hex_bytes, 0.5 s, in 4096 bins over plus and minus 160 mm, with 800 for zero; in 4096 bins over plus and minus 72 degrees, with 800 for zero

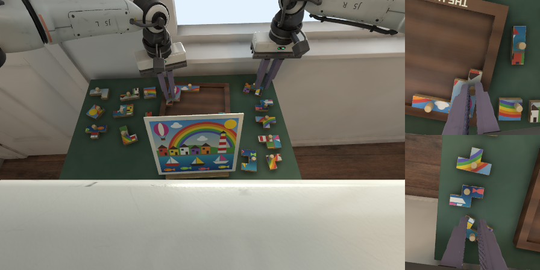R 196 454 431, 0 100 0, -100 0 -2, 18. L -112 484 414, 0 100 0, -95 0 -31, 10. Base. Head 0 62. Camera 524, 0 88 47, 100 0 0

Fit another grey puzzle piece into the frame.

800800800800800800DBF7FF80378F800800800CDE800800800800800
